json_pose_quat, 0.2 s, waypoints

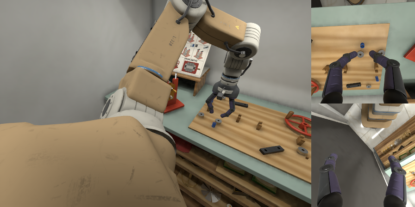R 347 -216 298, 0 0 -100, 0 100 0, 126, tips 0 -74 146, 0 74 147. L 389 490 95, 0 0 -100, -70 72 1, 29, tips 0 23 147, 0 -22 147. Base. Head 80 36. Camera 47 88 479, 14 79 -59, 99 -17 0
{"right": {"position": [0.347, -0.216, 0.298], "rotation": [0.000, 0.000, -1.000, 0.000], "gripper": 0.126, "thumb": [0.000, -0.074, 0.146], "index": [0.000, 0.074, 0.147]}, "left": {"position": [0.389, 0.490, 0.095], "rotation": [0.001, 0.377, -0.926, -0.003], "gripper": 0.029, "thumb": [0.000, 0.023, 0.147], "index": [0.000, -0.022, 0.147]}, "base": [0.000, 0.000, 0.000], "head": [1.399, 0.632]}

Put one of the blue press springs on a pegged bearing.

{"right": {"position": [0.346, -0.216, 0.298], "rotation": [0.000, 0.000, -1.000, -0.001]}, "left": {"position": [0.390, 0.489, 0.084], "rotation": [-0.002, 0.378, -0.926, 0.000], "thumb": [0.000, 0.024, 0.146], "index": [0.000, -0.023, 0.147]}, "base": [0.000, 0.000, 0.001]}
